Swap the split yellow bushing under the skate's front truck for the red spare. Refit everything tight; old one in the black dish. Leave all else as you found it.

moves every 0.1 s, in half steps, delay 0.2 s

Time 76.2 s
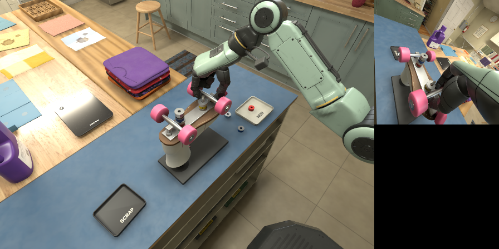C550 R510621380500600500401500511015t519531649i520579650m508552590r487548580e595602326

Rt501506499i501496499m500500499r500500499
Rt501514497i501490497m500500497r500500497
Rt502520494i503484494m500499496r500500496
Rt501517495i502486495m500500496
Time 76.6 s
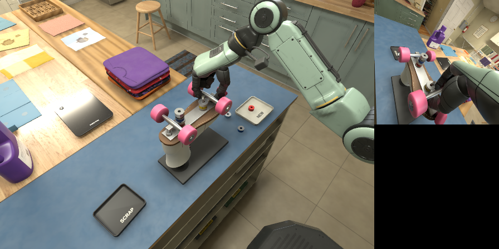C550 R510621380500600500401500511014t519531649i521576650m508552589r487548580e595602326

R500496500t501508498i501493498m500500496r500500496
R500482500t501506499i500494499m500500496
R500466500m500500496r500500497
R500448500i501493498m500500496r500501497
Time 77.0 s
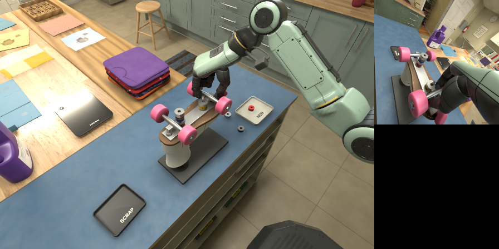C550 R510620380500600500401500511011t519534648i521576650m508552583r487549574e594602326

R500436500t501508498i501492497m500500496r500501497
R500440500t501510498i502491497m500500496r500501497
R500454500t501512497i502490497m500501497r500501497
R500474500t501513497i502488497m500501498
